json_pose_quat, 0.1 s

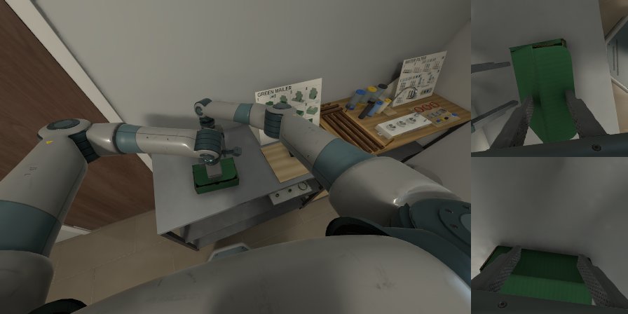R 623 -29 59, -34 0 -94, -1 -100 0, 100. L 481 -16 153, 25 0 -97, -97 0 -25, 58. Base. Head -14 54. Camera 127 -18 735, 56 -14 -82, -25 -97 0
{"right": {"position": [0.623, -0.029, 0.059], "rotation": [0.001, -0.985, 0.005, 0.174], "gripper": 0.100}, "left": {"position": [0.481, -0.016, 0.153], "rotation": [0.091, -0.701, 0.701, -0.091], "gripper": 0.058}, "base": [0.000, 0.000, 0.000], "head": [-0.251, 0.949]}

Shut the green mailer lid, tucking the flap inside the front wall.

{"right": {"position": [0.617, -0.029, 0.057]}, "left": {"position": [0.485, -0.017, 0.141], "rotation": [0.100, -0.700, 0.700, -0.097]}}
